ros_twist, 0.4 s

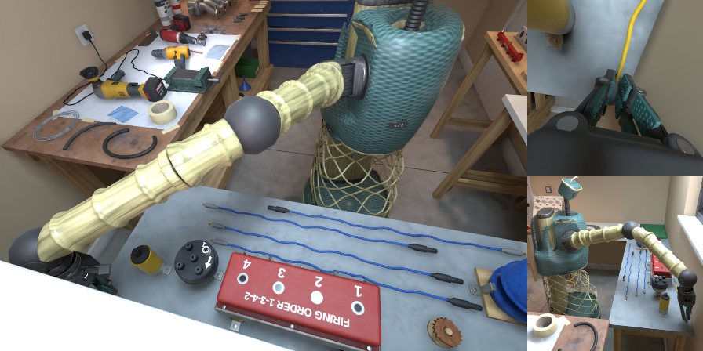R 720 -914 880, 13 -1 -99, 96 -25 13, 12. Base. Camera 868 -440 1536, -61 -6 -79, 1 100 -8

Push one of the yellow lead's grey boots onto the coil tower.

twist: {linear: {x: -0.071, y: 0.041, z: 0.223}, angular: {x: 0.15, y: -0.13, z: 0.09}}
gripper: {position: 0.000}
cmd_vel: {linear: {x: 0.000, y: 0.000}, angular: {z: 0.000}}
